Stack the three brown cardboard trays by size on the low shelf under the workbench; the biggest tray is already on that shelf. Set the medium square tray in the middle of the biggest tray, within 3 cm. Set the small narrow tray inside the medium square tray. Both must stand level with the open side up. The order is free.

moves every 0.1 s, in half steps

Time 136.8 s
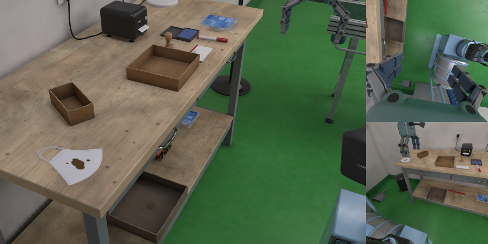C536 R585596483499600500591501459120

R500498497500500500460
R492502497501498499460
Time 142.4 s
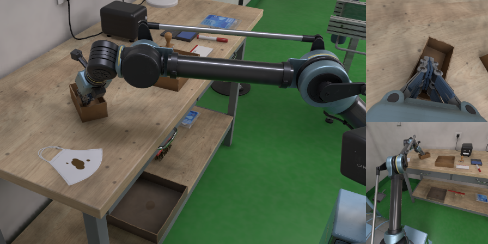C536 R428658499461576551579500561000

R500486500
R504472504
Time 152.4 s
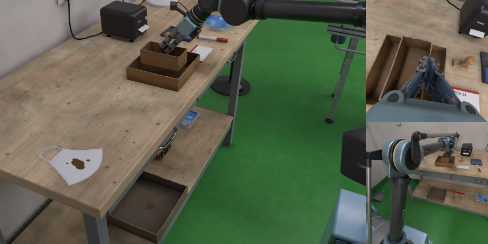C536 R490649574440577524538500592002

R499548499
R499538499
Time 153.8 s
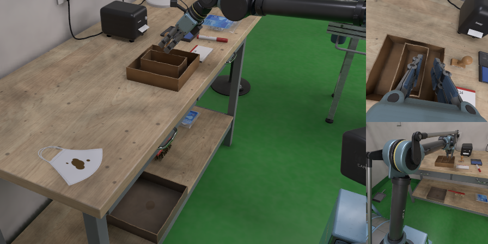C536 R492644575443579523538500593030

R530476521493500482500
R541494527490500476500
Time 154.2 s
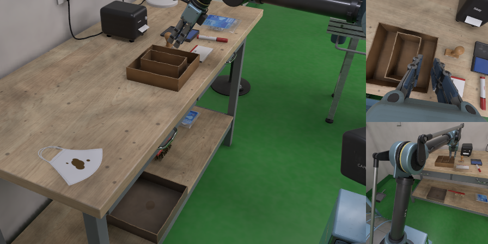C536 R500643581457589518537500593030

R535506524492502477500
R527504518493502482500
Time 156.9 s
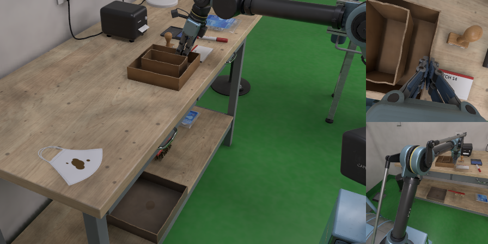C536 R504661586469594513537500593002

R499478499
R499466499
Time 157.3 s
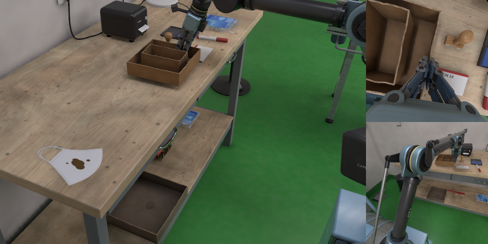C536 R504655586469594513537500593002

R499478496
R500490497
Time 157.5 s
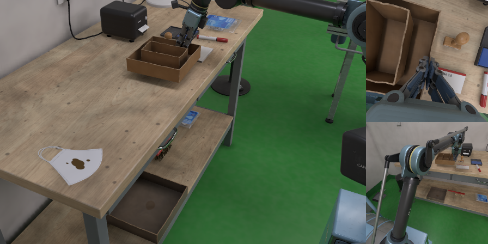C536 R504652586469594512537500593002

hold
R499498499
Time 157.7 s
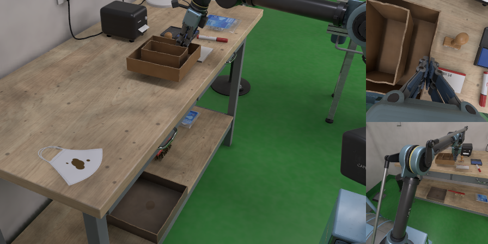C536 R504652586469594512537500593002

hold
R500498497
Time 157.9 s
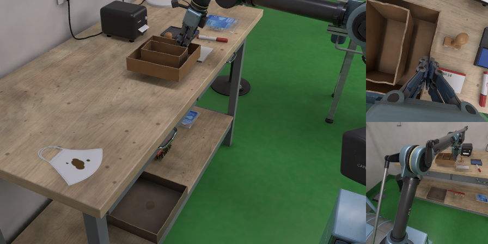C536 R504652586469594512537500593002

R510494493
R524490485
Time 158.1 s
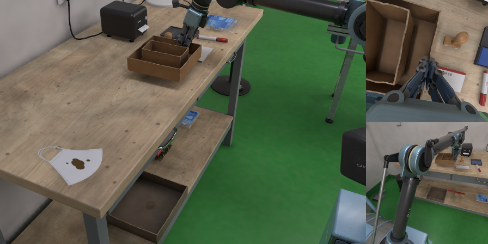C536 R506652585469594512537500593002

R548484469
R571480455
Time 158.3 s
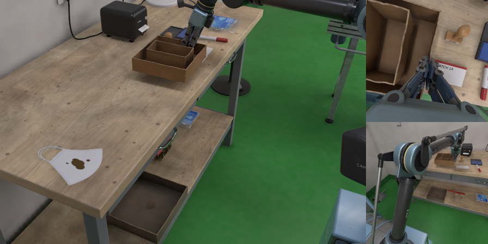C536 R512650582468594513537500593002

R589478445
R596480441
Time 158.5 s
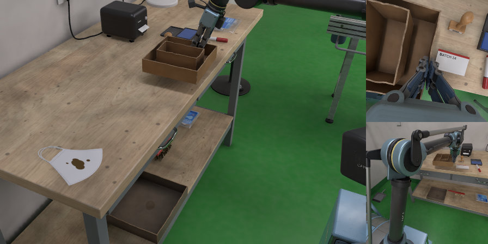C536 R521648576468594513537500593002

R598484439
R598488437
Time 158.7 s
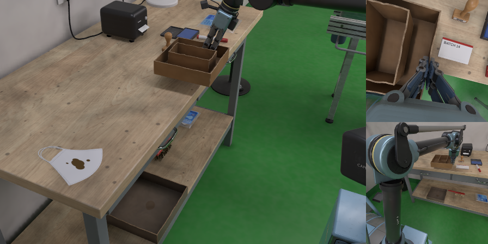C536 R531647570468594513537500593002

R598494437
R598500434
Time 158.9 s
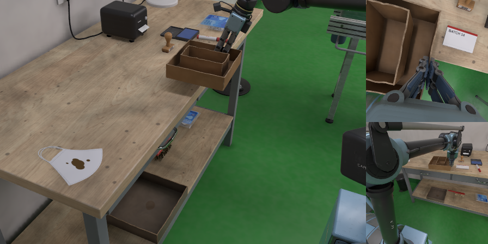C536 R542646563468594513537500593002

R595510434
R594518432
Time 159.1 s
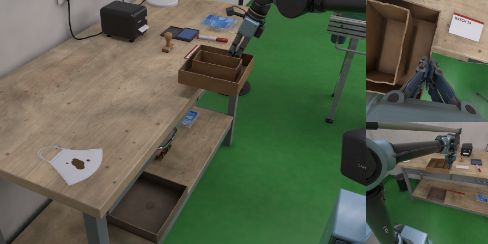C536 R552648556468594513537500593002

R588532432
R581546434
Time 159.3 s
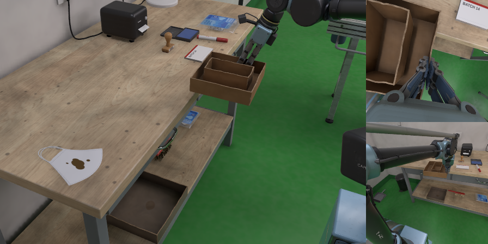C536 R561652549468594513537500593002

R565566441499502499500
R548584449
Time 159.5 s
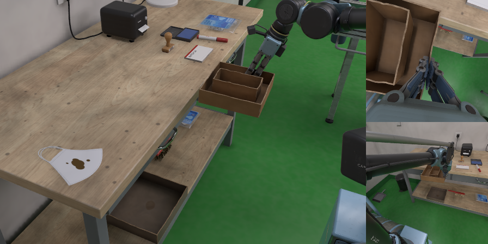C536 R568660543468594513538500593002

R527600462
R510606470
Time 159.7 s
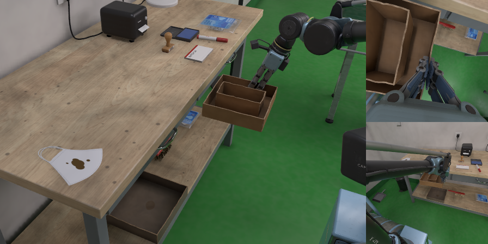C536 R570671540468594513538500593002

R492610480
R480610486499502499500
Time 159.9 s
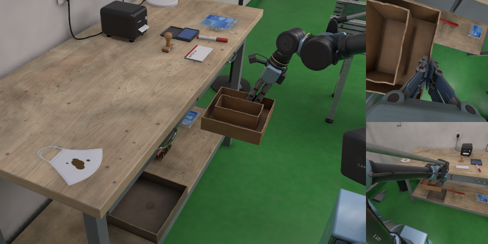C536 R569683538468594513538500592002

R472608494
R466606497
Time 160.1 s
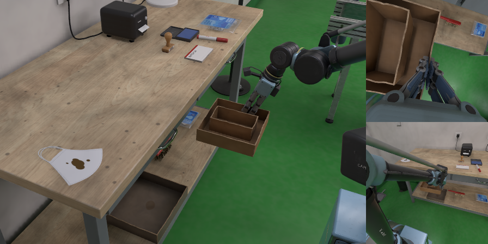C536 R566694538469594513539500592002

R462606501
R459604501
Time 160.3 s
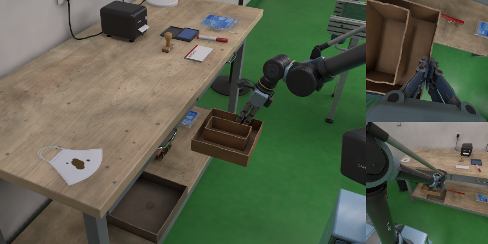C536 R562706538469594513539500592002

R456602504
R453602507
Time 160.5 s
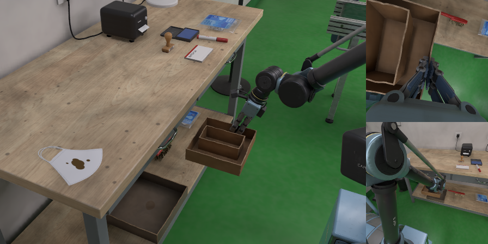C536 R557717539469594513539500592002

R453602510
R452600508499502499500
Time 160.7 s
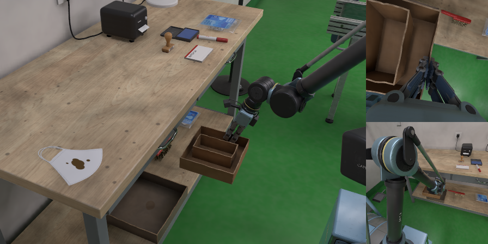C536 R552729540469594513539500592002

R450598510
R448600513
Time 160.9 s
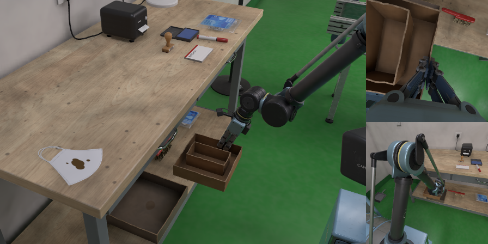C536 R547739541469594513540500592002

R448600513
R446598511
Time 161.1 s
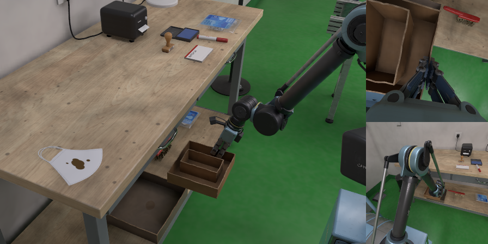C536 R541750543469594513540500592002

R445596513500502500500
R442596515
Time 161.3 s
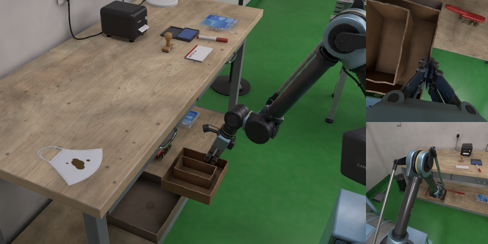C536 R535761544469594514541500591002

R438594517
R436590518
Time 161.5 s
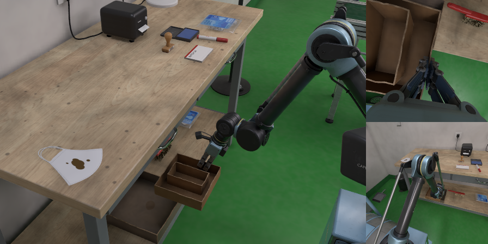C536 R529771546469594514541500591002

R432586520
R428584521
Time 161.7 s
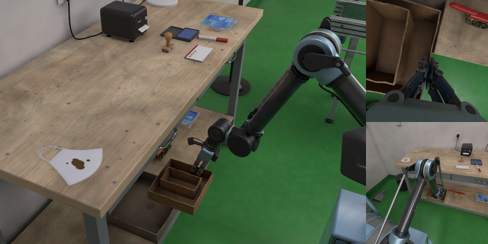C536 R522780548470594514541500591002

R421580525
R418572528
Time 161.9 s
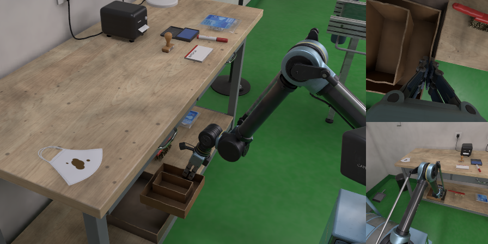C536 R513789551470594513541500591002

R418560528499502501500
R421548525
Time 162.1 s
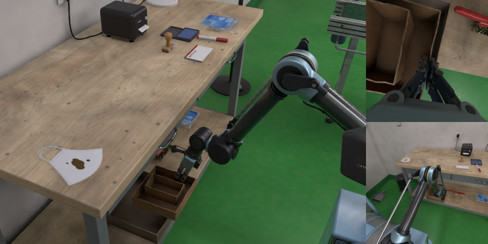C536 R505795554470594513541500591002

R432536522
R446524517501500501500
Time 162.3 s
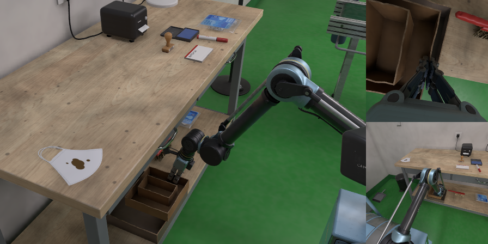C536 R498799557470594513542500591002

R463512511
R476506507
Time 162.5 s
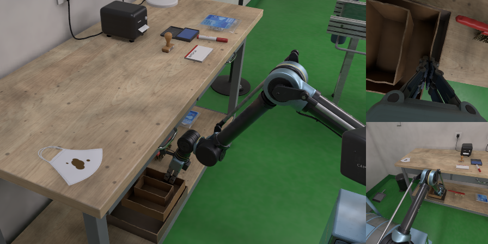C536 R495801558470594514542500591002

hold
hold
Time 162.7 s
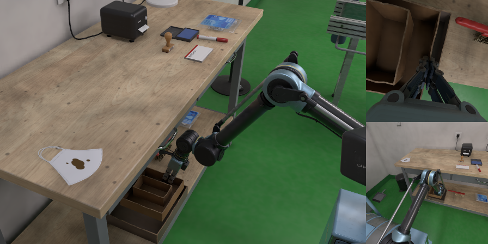C536 R494801558470594514542500591002

hold
R500498500
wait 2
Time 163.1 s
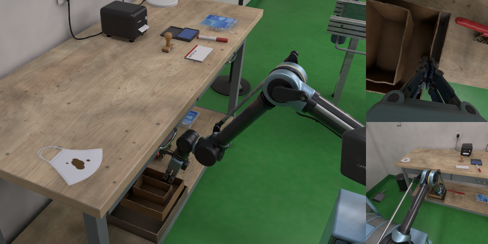C536 R494801558470594514542500591002

R500498500
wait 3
R490504504
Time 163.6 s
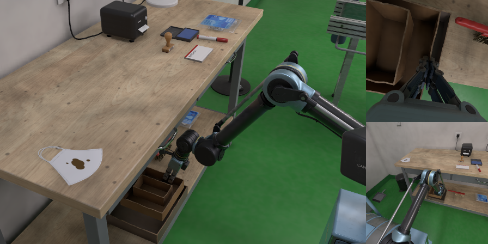C536 R494801558470594514542500591002

R482510510
R470526515
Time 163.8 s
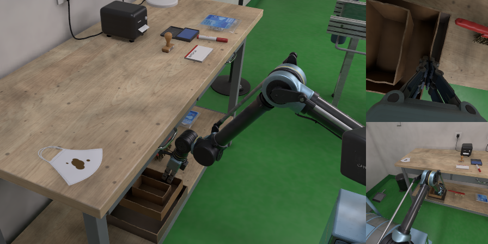C536 R492802559470594514542500591002

R465542518501502501500
R472554514
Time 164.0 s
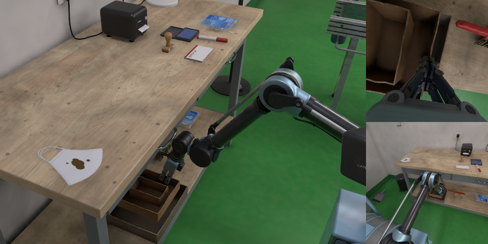C536 R488807561470594514542500591002

R486556506
R496554501
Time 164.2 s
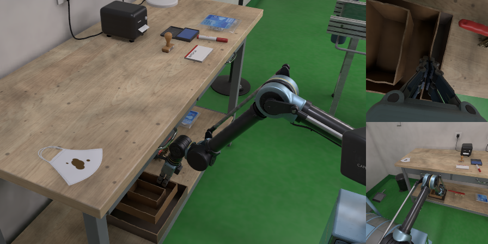C536 R487813562469594515542500591002

R500552500
R500542500
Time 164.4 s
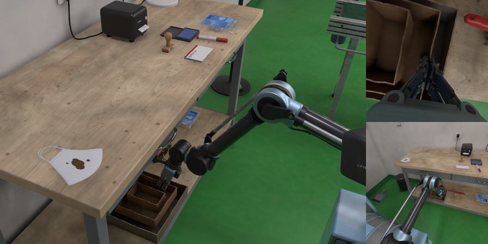C536 R487818562469594515542500591002

R500532500
R500520500
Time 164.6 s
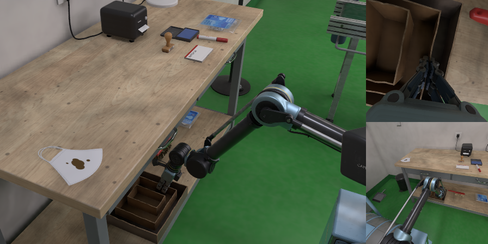C536 R487822562469594515542500591002

R500512500
hold
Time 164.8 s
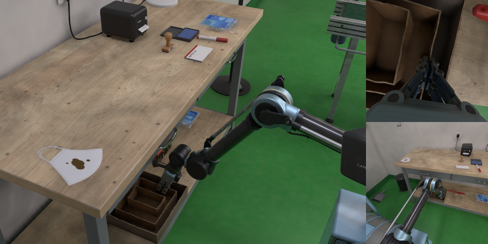C536 R487824562469594515542500591002

hold
hold
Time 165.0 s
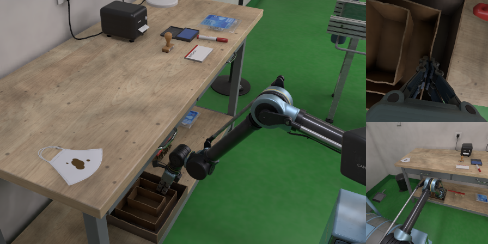C536 R487824562469594514542500591002

R500500497500500500510
R499500499500500500508
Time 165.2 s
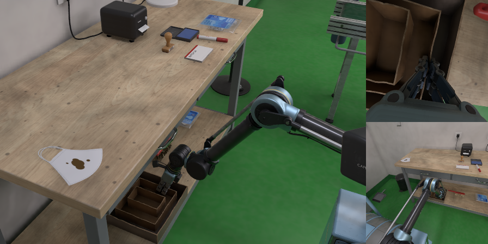C536 R487824562469594514542500591013

hold
R500498500
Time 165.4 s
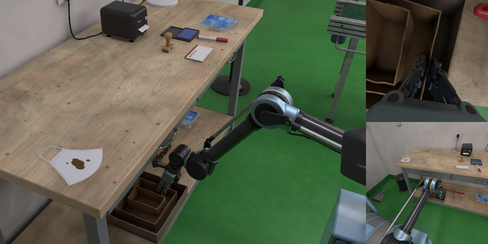C536 R486824562469594514542500591014

R501492499
R501482499
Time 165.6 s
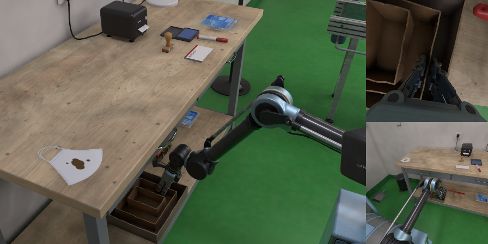C536 R487823562469594514542500591014

R503464497
R506446497
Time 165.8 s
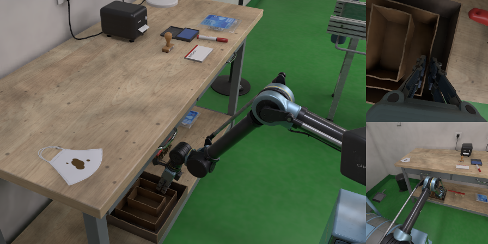C536 R487819562469594514542500591014

R513432499500500500540
R525426506500502500540
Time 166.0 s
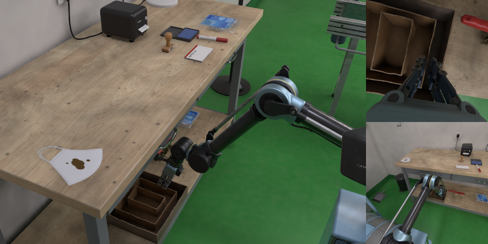C536 R489812562469594514542500591021

R545432514500506500540
R568444523500508500540
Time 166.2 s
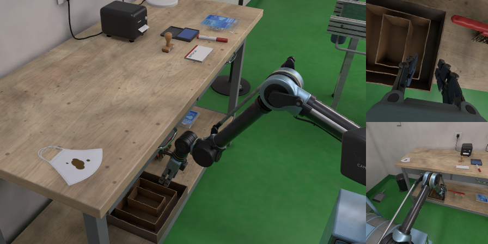C536 R494805564470594515545500589060

R582454528500510500540
R586458533500510500540
